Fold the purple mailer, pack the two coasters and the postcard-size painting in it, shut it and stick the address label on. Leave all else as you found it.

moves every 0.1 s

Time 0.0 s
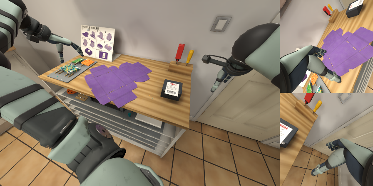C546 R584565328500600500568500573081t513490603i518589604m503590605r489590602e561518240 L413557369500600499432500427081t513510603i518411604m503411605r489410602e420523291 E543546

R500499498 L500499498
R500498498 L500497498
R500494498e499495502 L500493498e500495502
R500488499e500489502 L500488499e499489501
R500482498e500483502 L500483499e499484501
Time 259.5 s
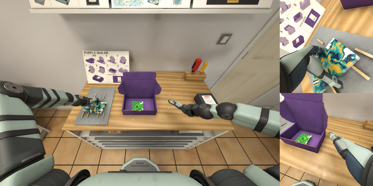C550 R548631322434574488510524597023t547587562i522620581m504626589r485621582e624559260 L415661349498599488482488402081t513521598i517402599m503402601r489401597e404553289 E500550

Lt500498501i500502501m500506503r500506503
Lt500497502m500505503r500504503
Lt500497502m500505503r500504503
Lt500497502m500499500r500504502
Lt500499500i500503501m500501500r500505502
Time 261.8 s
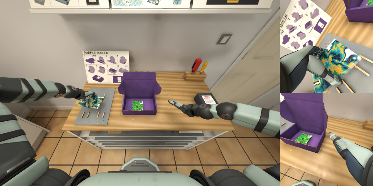C550 R548631322434574488510524597023t547587562i522620581m504626589r485621582e624559260 L415640349498599488483488402081t514515601i518406602m503407604r490408601e404539282 E500550

L500491499
hold
hold
hold
Lt497486503i500511503m501509502r500505502
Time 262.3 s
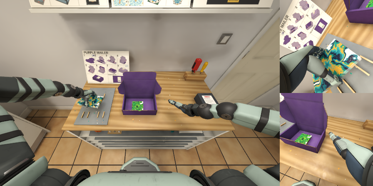C550 R548631322434574488510524597023t547587562i522620581m504626589r485621582e624559260 L415639349498599488483488402081t514515601i518406602m503407604r490408601e404538280 E500550

L500499498
L500499498
Li500510503r500507502
hold
hold
L518497488502498500500
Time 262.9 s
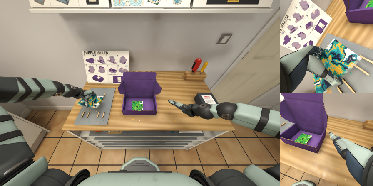C550 R548631322434574488510524597023t547587562i522620581m504626589r485621582e624559260 L415639348498599488483488402081t513515601i518407602m504408605r489408602e404538280 E500550

L537496478503496500500
L546495474503496500500
L546495475503496500500
L546496480503496500500
L548498485502496500500
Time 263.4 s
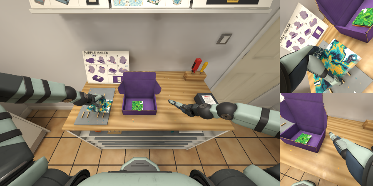C550 R548631322434574488510524597023t547587562i522620581m504626589r485621582e624559260 L437637337499600494490494401081t513515601i518407602m504408605r489408602e411530281 E500550

L548499491502496500500
L549499496503496499500t496487503r501507502
L550499498503496499500e546499519
L550499498503496500500e550501517
L550499499503496500500
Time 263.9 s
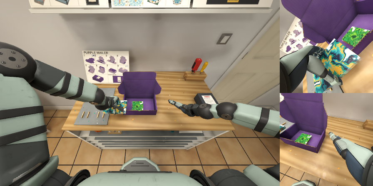C550 R548631322434574488510524597023t547587562i522620581m504626589r485621582e623559260 L465637335499600499497499400081t513516601i518407602m504408605r490408602e435528291 E500550

L549499499503496500500
L549499500
L548499503
L541503514
L533508527
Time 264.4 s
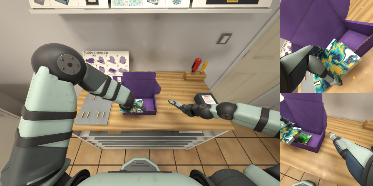C550 R547631322434574488510524597023t547587562i522620581m504626589r485621582e623559260 L491638338499600501501501400081t512516601i518407602m504408605r490408602e460531294 E500550

L522514536t498486503m500508501r500507502
L512522536
L505534524
L501541510
L499532501
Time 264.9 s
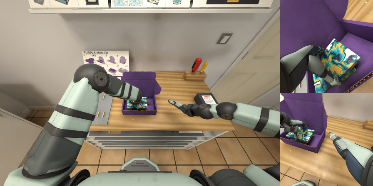C550 R547631322434574488510524597023t547587562i522620581m504626589r485621582e623559260 L499653352500600501501501400081t513516601i518407602m504408605r489408602e467548301 E500550

L499517499
L499510499e498513505
L499510498e496513505
L498506499e496508503
Lt499487503r500508502
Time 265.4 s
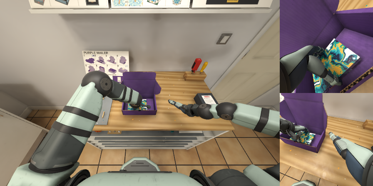C550 R547631322434574488510524597023t547587562i522620581m504626589r485621582e623559260 L499660353500600501500501400081t513516601i518407602m504408605r489408602e467555304 E500550

hold
hold
L499499499
hold
hold
hold
L499499499
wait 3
Lt498491502i500506502m500505501r501505502
Lt499497501i500502501m500502501r500501500
Lt500501500i500499500m500499500r500499500
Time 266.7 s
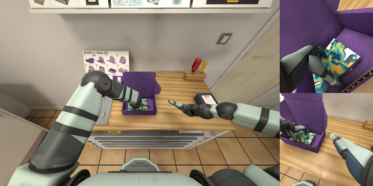C550 R547631322434574488510524597023t547587562i522620581m504626589r485621582e623559260 L499660353500600501500501400081t514517601i518405601m504407605r489407601e466555304 E500550

Lt500501499r500500499
Lt500501499i500500499m500499499r500500499
Lt500501499i500500499r500499499
Lt500503498i500497497m500497497r500496498
Lt501506496i500493496m500492495r500492495
Lt498505497m500493495r500492495
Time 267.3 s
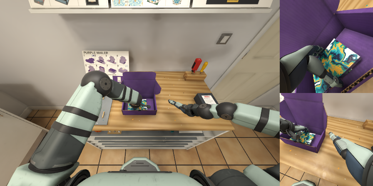C550 R547631322434574488510524597023t547587562i522620581m504626589r485621582e623559260 L499660353500600501500501400081t514521598i518402599m504403602r489403599e466555304 E500550

Lt498502499i500497499
Lt499499500
Lt500499500
Lt500499500
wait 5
L498500499
hold
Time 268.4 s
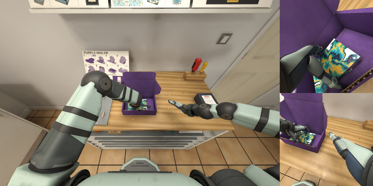C550 R547631322434574488510524597023t547587562i522620581m504626589r485621582e623559260 L498660353500600501500501400081t513522597i518399598m504399598r489398595e466555304 E500550

hold
L499497499
L499485499
L498472498
L499465498
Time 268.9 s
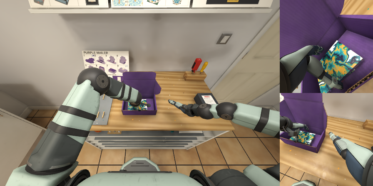C550 R547631322434574488510524597023t547587562i522620581m504626589r485621582e623559260 L498654353500600501501501400081t513522597i518399598m504399598r489398595e465550302 E500550

L498465497501501499500
L492472489504508496500
L487481479506515494500
L484485474507517492500
L483485473508518491500
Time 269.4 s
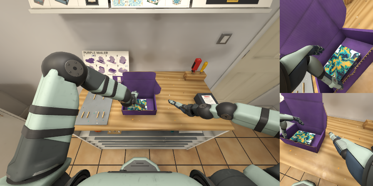C550 R547631322434574488510524597023t547587562i522620581m504626589r485621582e623559260 L494641346509599509483510402081t513522597i518399598m504399598r489398595e452536298 E500550

L484485474508518491500
L485486474508518491500
L485486474508518491500
L485486477508517492500
L490491486505511495500
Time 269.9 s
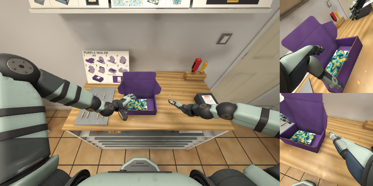C550 R548631322434574488510524597023t547587562i522620581m504626589r485621582e623559260 L487633333528594518456529415081t513522597i518399598m504399598r489398595e423536293 E500550

L496497494
hold
hold
hold
hold
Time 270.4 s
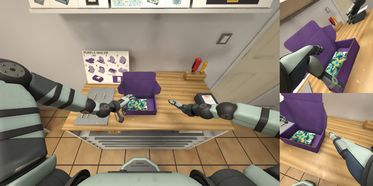C550 R548631322434574488510524597023t547587562i522620581m504626589r485621582e623559260 L486632331530594518453531417081t513522597i518399598m504399598r489398595e419538292 E500550

Lt504498502i500499499
Lt527480505i501494496m500496500r500499500
Lt549454498i503488491m500488497r499493497
Lt549430482i504485488m500480493r498487493
Lt523420467m500478488r497487491
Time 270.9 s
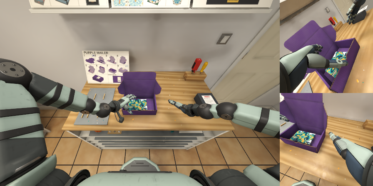C550 R548631322434574488510524597023t547587562i522620581m504626589r485621582e623559260 L486632331530594518453531417081t560483596i520388590m504386596r488391592e420538292 E500550

Lt490431465i502491492r497488490
Lt478458478r498492493
Lt481481492m500498498
Li500499499
R489497498503495498500 L505497504500501495500t494497500i500499498
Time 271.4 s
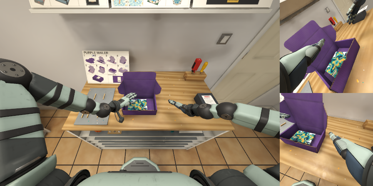C550 R548631322434574488510524597023t547587562i522620581m504626589r485621582e624559260 L486632331530594518453531417026t550414563i522379581m503372586r485378582e420538292 E500550

R472492496507486495500 L514494513500502486500
R460488497510481492500 L520492520500502481500
R456485500510479491500 L521492522500502479500t501500500i500499499
R465478506510479491500 L516493516500502483500
R481468517511479491500 L507495506t499500500
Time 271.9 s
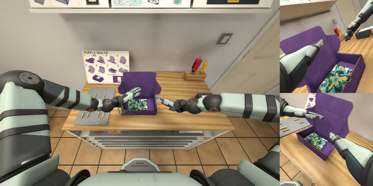C550 R530624322450585482479508597023t547587562i522620581m504626589r485621582e612546274 L497628340557580515461543419025t548413563i522380582m503371586r485378582e417550296 E500550

R495459527511479492500 Li501499498
R504455532510479492500 Lt497499500
R506453537510479491500 Lt496498500
R505453540511479491500 Lt498499500i500499499
R497462543511479491500 L499501500t501500500
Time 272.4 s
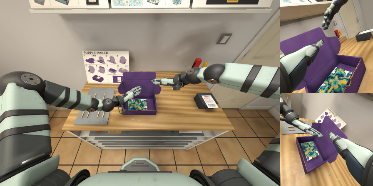C550 R531601341472595485443496582023t547587562i522620581m504626589r485621582e602534277 L497627341558580516462544419024t545412563i523380583m503371586r485378582e416550297 E500550

R485474548511478491500 Lt501500500
R476493550508483493500 Li500498498
R473512549 Lt501500500
R474524547
R478530545 Lt501500500
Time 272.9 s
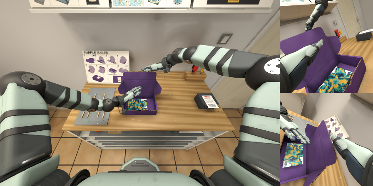C550 R520600368485598490424495565023t547587562i522620581m504626589r485621582e579537295 L498628341558580516462544419025t547413563i523379581m503371586r485378582e417550296 E500550

R485523523
R493507484
R500493456e527483482 Lt501500500
R502489447 Lt500500499
R502493453 Lt499500500
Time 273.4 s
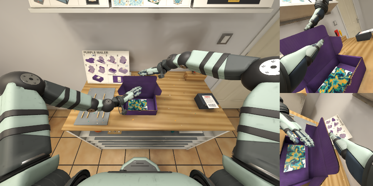C550 R516603360484598491425494566023t547588562i522620581m504626589r485621582e582536293 L498627340558580516462544419025t548413562i523379581m503371586r485378582e416550296 E500550

R501499463500500501500 Lt499500500
R500503469500500501500i500499501
R499504471501500501500
R500506470501499502500i501499502 Lt499499500
R500509469502499503500i501500501 Lt501500500r500499499
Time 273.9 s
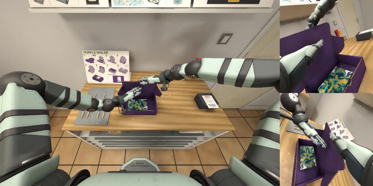C550 R516605342482598492425491566024t547588562i521621580m504626589r485621582e591533285 L498628340558580515462544419025t547413562i523379581m504372586r486379583e417550296 E500550

R500515472502499503500i503499502 Lr499499499
R500521476502499503500i503497504 Lt501500500r498499498
R499524482502499503500i504496505 L498504504t499500500r497496495
R499525486502499503500i504496505m501501498 L495515507t500501500m499497497r497496495
R500524490502499503500i504496505m502500499e509520507 L493523508t498499500m498497496r497497496
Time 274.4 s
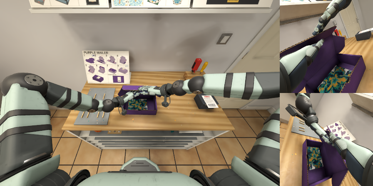C550 R515615333475597498427483566026t547588562i522622580m501630585r485622582e597538285 L497631341558580515461544419025t548413562i523379581m505372587r487379583e416553298 E500550

R500524495502499502500i503496504m503497502 L492525507t495498500m498497497r497498496
R499524498501498502500i501496504m504499500 L494520506t499499500r497498497
R500524501500499502500i499501499m504499500 L497510503t499500500
R504515496498503505500i498503497m503497502r500497504 L495501489498498497500t501501500r500500501
R511499485493510512500m501497502r500496505 L488497468494496493500t501501500m498501500r500499500
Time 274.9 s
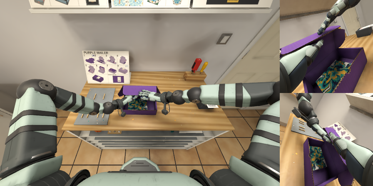C550 R515624332467594501429474566024t547588562i524620583m506628587r486625577e602548286 L494639342560579515463544418025t545412562i523379581m503370584r484377580e415561299 E500550

R519491477490516518500i499502497m499500497 L481494455491494490500m500501501r501501502
R525493475489519520500r499495506 L477490453490494489500t501500500m501501501
R527498478489518520500m498502496 L473487460490494490500r501501501e461502470
R528501482489518520500i500501499m498501500r498495505 L466484470490494490500e461495463
R527502485489519521500m499499502r497496504 L461481479490494489500e463487457
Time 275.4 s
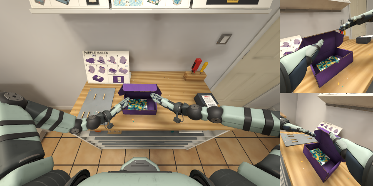C550 R526621321436577501465469588024t547588562i523620583m504629585r486620584e622562267 L480633321572569510481534408025t547413562i523379581m504371585r485378582e396561285 E500550

R526499486489519521500m499499502r499500500 L460478484490494489500
R520498489492514516500i500502498m500501500r500503497 L470482488492496491500
R509498494m500501499 L486492494
L496499499
hold
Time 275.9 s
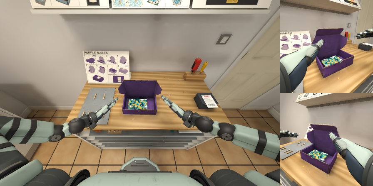C550 R534620317421560508490474596025t547587562i523621581m504628586r485621582e628573251 L468626317579560508491525404025t546413562i523379581m504371585r485378581e386556270 E500550

hold
R500499498500500500500
hold
L501499497
L501499498
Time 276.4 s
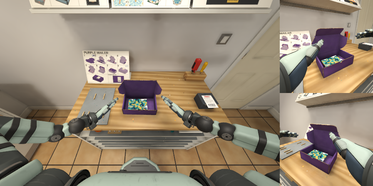C550 R534620317421561507490475596025t547587562i523621581m504629586r485622582e628573251 L468626316579561508490525404025t546413562i523379581m504371585r485378581e386556270 E500550

hold
hold
hold
Ri500499500
Rt509493504i499495505m500498502
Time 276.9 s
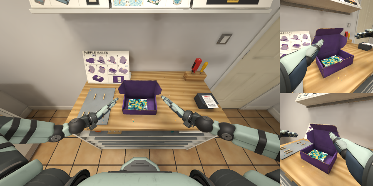C550 R534620317421561507489475596024t547587562i522620582m504628586r485622582e628573251 L468626316579561508490525404025t546413562i523379581m504371585r485378581e386556269 E500550

Rt519472518i497486513m500489510r501495505
Rt512447533i497482515m500477516r502489510
Rt483428539i497477515m500474515r503481514
Rt451426526i498483509m500473510r504476515
Rt457450511m500482504r503481510
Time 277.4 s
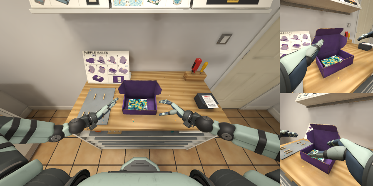C550 R534620317421561507489475596074t533507606i518592603m504596604r489599599e628573251 L468626316579561508490525404025t546413562i523379581m504371585r485378581e386556269 E500550

Rt471472499m500490502r502487505
hold
Rt493496498
Li500501501
Rt498500500 Lt509507504i499505505m500502502r500501501
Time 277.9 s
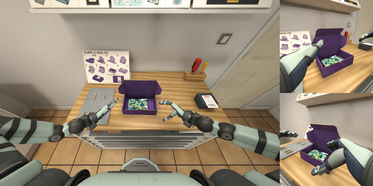C550 R534620317421561507490475596081t513490603i518590604m504590605r490590602e628573251 L468626316579561508490525404025t547413563i522380582m504371585r485378582e386556269 E500550

Lt519528517i497514513m500511510r501505505
Lt512553532i496520516m500521515r502511511
Lt484572537i497520513m500532516r503519514
Lt452574526i498517509m500529510r503527515
Lt454549512r502518509
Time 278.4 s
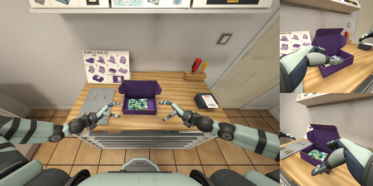C550 R534620317421561507490475596081t513490603i518590604m504590605r490590602e628573251 L468626316579561508490525404074t534493606i518407603m504406604r489403599e386556269 E500550

Lt472527499r501512505
hold
Lt495505498
hold
hold
hold
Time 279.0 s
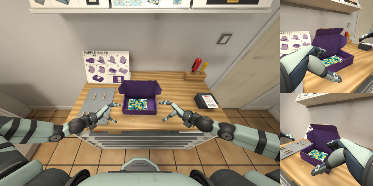C550 R534620317421561507490475596081t513490603i518590604m504590605r490590602e628573251 L468626316579561508490525404081t513510603i518411604m504410605r489410602e386556269 E500550

hold
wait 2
R511500516497496502500t500506501i500494501m500498500r500497501 L490497516497504498500t499492502i500502501m500503501r500502500
R521501532495492504500t500509501i500490501m500494500r500493501 L481495534495509497500t499489501i500505501m500507500r500506500
R524501540494491504500t500512501i500489501m499491500r500490500 L478494542494511497500t500487501i500508501m500509500r500509500
R523502540494491504500t500511500i500490500m499489500r500489500 L478495541494511496500t500489500i500510500m500511500r500510500
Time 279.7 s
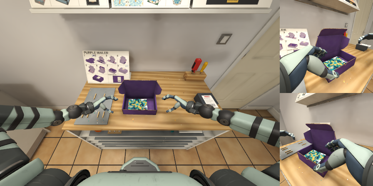C550 R542620330418557494480481596068t513500605i518579605m503583605r490581602e626568257 L461624330582557493479519404068t513499604i518418605m504418605r489417602e389551273 E500550

R523501538494490504500t500505500i500494500m500489500r500489500 L477494539494510496500t500495500i500510500m500511500r500510500
R523500537494490504500t500504500i500495500m500495500r500495500 L477493538494510496500t500496500i500504500m500505500r500505500
R521499538494491504500m500495500r500496500 L479493539494510496500i500504500m500505500r500505500
R518500538495491504500t500505500i500497500m500499500 L482494540494510497500t500495500i500502500m499500500
R511500539495492504500t500513500i500493500m500497500 L489495540495509498500t500488500i500506500m500502500r500503500
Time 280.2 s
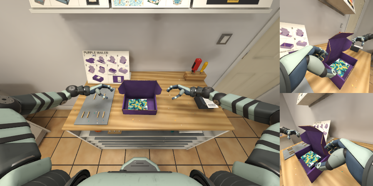C550 R553620351417549473463490593053t513507605i518572605m503574605r490573602e617568277 L451620351582549471461510408053t513492604i518426605m503427605r489426602e395562283 E500550

R505499538496494503500t499500500i500499500m500499500 L496497539496507498500t500501500i500502500m500501500
R501497538497496502500t500497500i500502500m500498500 L500496540498505498500
R499496541m500499500 L502495542499502500500t500506500e536548524
R490496530 L509497530500499500500
R478498512 L521497511
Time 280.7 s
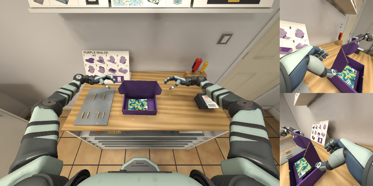C551 R550619369417545466459493591053t513507605i518572605m503572605r490573602e601580292 L453619370581545464456507411052t513493605i518428605m504428605r489427602e409584295 E500550

R471498500 L528497499501499500500
R469497497 L530496496
R467498498 L532498496
R465500498 L535499496
R463500498 L537500496
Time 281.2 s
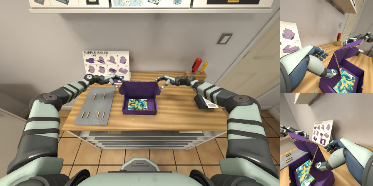C550 R532619369417545467459492591054t513506605i518572605m503572605r490573602e597576296 L471619369582546464456508410053t512494604i518428605m504428605r489427602e412577298 E500550

R462500496 L538499495
R472500489502500500500 L527500489502500500500
R487501480505500500500 L512501480505500499500
R497503473513500500500t501502500e518498488 L502503473513500499500
R499506470523500499500t501503500 L500507469522500499500
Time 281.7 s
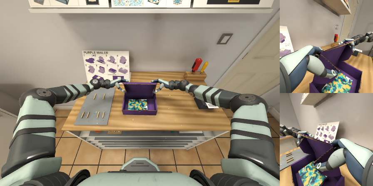C550 R523621361418550473459479589054t512505604i518573605m503572605r490573602e599573295 L480621361582550471456521413054t512495604i518427605m504428605r489427602e411570297 E500550

R500512469528500499500 L501512468528500499500t502498500
R500516471529500500500i500499500 L500515471530500500500
R499520473530500500500 L500520473530500500500t501497500
R499522476530500499500t501502500 L500523476530500499500i500502500
R499526478530500499500i500497500 L500525478530500499500
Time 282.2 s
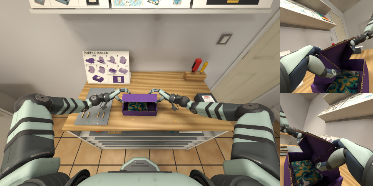C550 R523631348418557504458436565054t513507604i518574605m503572605r490573602e606579289 L480631348582557502457564437054t514494604i518427605m504428605r489427602e406573294 E500550

R499528481530500500500 L500527481530500499500
R499522486522500500500t500502500 L500522487522500500500
R499510494510500500500i499496501 L500510494510501500500i500503500
Lt499498500
L501500499500500500500
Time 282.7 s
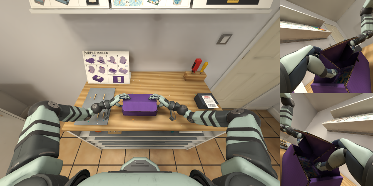C550 R523638344418554519459421546053t513507604i517573606m503572605r490573602e604589289 L480638344582554516457579456054t513494604i518427605m504428605r489427602e407585294 E500550

Ri500496500
Rt500502500
hold
R502496500497499500500 L499495499497500500500
R505490501492498500500 L498488499492499500500i500503501
R512487502492499500500t499502500i500496499 L491486500492498500500t499497501
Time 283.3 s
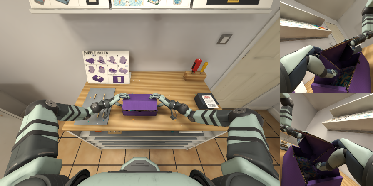C550 R524636345418555515458424550053t513507604i518573606m503572605r490573602e605587289 L479636344582555514457576450053t512494604i518428605m504428605r489427602e406581294 E500550

R522488502495499500500 L481489501495499500500
R527490503497499500500 L474491502497500500500i500503500
R528492504498500500500i500497500 L472492504498500500500t501498500i500499500r500501500
R520482501497504495500t500497501i500503501m500503500r499503500e518481483 L478489516501503506500t500501500i500499500
R507465493496508488500t501492500i500509501m500507500r499506500e528464469 L488485534504507515500r500499500
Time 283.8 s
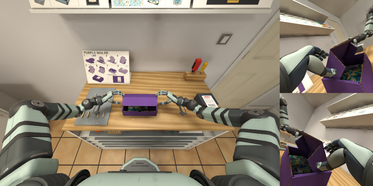C550 R536632347418557511457428555050t512508604i517569605m503572605r490573602e612580283 L468632346582557511457572446050t512491605i518429606m504428605r489428602e401576291 E500550

R497453485496511484500t501489500i500513500m500510500r500510500 L498482546507509522500t500505500i500497500m500496500r500495500
R491450480496512481500t501488500i500513500m500511500r500510500 L504483551508510525500t500508500i500492500m500493500r500492500
R482461479495513479500t500489499i500509500m500511500r500508500 L514489547508511526500t501511499i500489499m500490500r500490500
R463484480494513479500t500493499i500507499r500507500 L531503535508511526500t501512499i500491500m500489500r500489500
R450504481495513479500t500496499r500505500 L545515523509510525500t501511498i500490498m500489500
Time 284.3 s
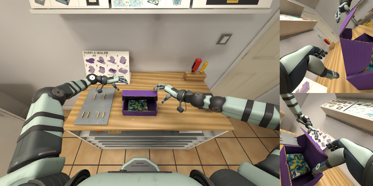C550 R528611338448583521451451572081t513491604i518587605m503588606r489587603e618557272 L472626373548587507418548469073t512503605i518418606m504418605r489417602e420571303 E500550

R447514482495513480500e442458552 L549522514509510524500r500494500
R448516483496513481500e424462555 L549522507509510524500t500504499r500496500
R452515484497512482500e410468549 L547521503508509523500
R454514484497511484500e400480540 L544519502507509521500
R466509488498509489500e422491524 L532514501505506515500
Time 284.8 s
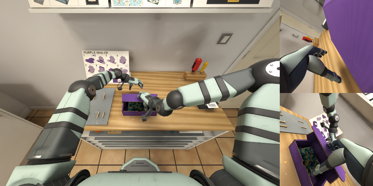C550 R503619329484596522456473586081t513489603i518589604m503590605r489590602e576538296 L497639378510598515401511490081t513511603i518415605m504410605r489410602e449570308 E500550

R484503495499505495500e463499509 L514506500503502507500
R497501498
hold
Rm501499500
R499500503500500500500 L499503496500501500500
